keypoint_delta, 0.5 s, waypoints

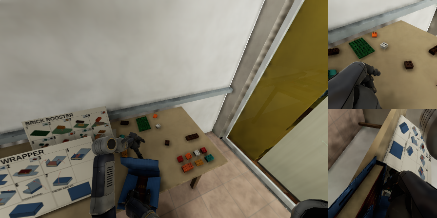R -117 630 165, -4 53 85, -100 1 -5, 49, tips 15 3 124, 15 90 125, 6 44 75, -10 40 66, -21 39 60. L -120 558 349, 51 86 -7, 7 -12 -99, 72, tips 15 12 123, 15 -106 124, 6 -44 75, -10 -40 66, -21 -39 60. Base. Camera 1444, 0 61 79, 100 0 0

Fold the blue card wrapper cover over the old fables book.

R498509483496490505505490505t501500499i500500500r500500500l500500500 L500501488500499501503500492t500500500i500500500m500500500r500500500l500500500 B500500500
